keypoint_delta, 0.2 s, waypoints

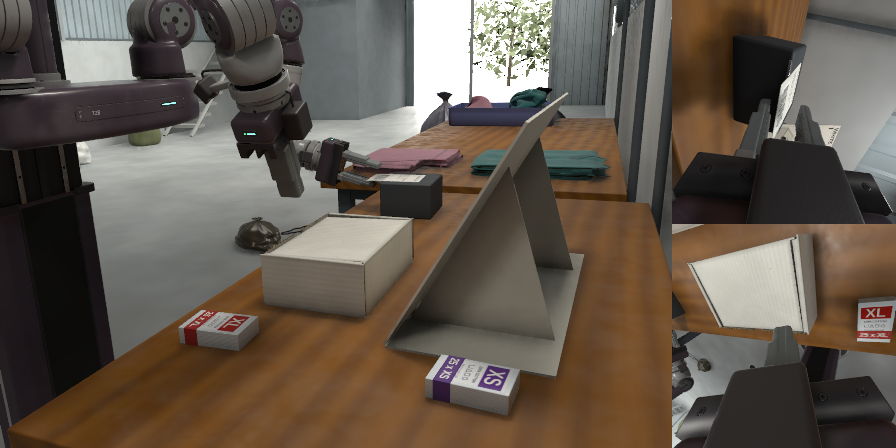R -64 155 748, 16 91 38, -35 41 -84, 0. L 71 247 1291, 91 26 -33, 24 -97 -10, 32. Base. Camera 330, -1 27 96, 100 4 0

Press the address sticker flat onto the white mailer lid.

R500500500500500500500500500 L500500500491531504507469498 B500500500
